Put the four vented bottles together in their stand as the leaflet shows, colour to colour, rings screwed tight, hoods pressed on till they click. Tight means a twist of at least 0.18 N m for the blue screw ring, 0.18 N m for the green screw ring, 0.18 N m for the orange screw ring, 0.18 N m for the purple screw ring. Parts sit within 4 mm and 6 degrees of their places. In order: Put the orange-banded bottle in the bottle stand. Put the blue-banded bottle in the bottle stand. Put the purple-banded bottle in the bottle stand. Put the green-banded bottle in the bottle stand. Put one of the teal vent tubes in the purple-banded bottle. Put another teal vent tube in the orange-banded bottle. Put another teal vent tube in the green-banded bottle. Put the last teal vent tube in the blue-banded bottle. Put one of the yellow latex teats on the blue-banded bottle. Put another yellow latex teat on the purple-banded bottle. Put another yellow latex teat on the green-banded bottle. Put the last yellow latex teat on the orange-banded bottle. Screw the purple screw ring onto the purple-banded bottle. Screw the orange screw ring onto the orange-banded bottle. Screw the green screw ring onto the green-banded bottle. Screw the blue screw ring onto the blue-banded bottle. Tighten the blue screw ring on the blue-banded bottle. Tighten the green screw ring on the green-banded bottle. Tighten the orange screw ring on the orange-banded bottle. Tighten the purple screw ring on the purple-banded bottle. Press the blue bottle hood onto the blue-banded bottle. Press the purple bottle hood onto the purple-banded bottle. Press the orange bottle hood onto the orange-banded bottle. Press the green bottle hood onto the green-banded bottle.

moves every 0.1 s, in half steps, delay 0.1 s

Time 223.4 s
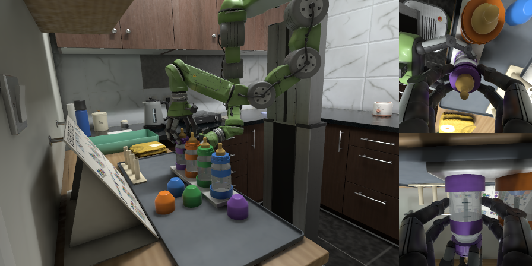C513 R481570470415529455546500411049t518468646i518533646m482533647r482469646e545531571 L480556469500600500425500434037t519526645i518473646m482475646r482526645e554516465

L501500498500504500500
L501500498500518500500i501531488m501528489r501471489
L503500500500526500500i501531488m501528489r501471489
L503500500500526500500i501531488m501528489r501471489
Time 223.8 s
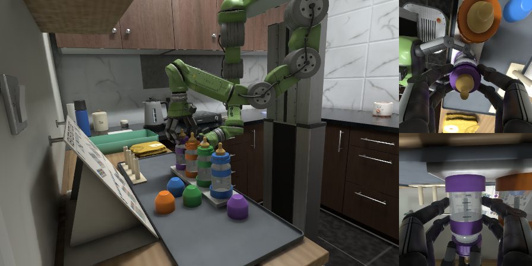C513 R481570470415529456546500411049t518468646i518533647m482533647r482469646e545531571 L480556469500600500419500441037t520526645i518472646m482475645r482526646e554516464

L501498498500520500500i501532488m501527489r501471489
Li502532487m502527489r502471488
Li502532487m502527489r502471488
Li502532487m502527489r502471489
